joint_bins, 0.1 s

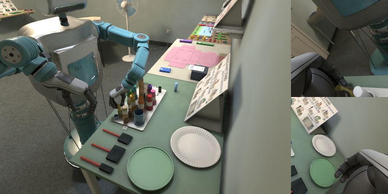R joints 119 77 -85 113 94 -74 16, 488 -333 1073, 0 0 -100, 92 39 0, 36, tips 15 21 124, 22 72 125, 4 72 125. L joints 91 10 -96 82 117 -69 -74, 402 -45 838, -1 2 -100, 73 68 1, 11, tips 15 -33 124, 21 -57 125, 3 -61 125. Torso joints 237. Base. Camera 854 -592 1419, -37 71 -61, 89 45 -1

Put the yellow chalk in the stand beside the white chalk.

128 128 128 128 128 128 128 97 128 128 128 128 128 128 128 128 128 134 129 127 131 133 129 132 36 128 129 128 128 127 128 128 128 128 128 128 128 128
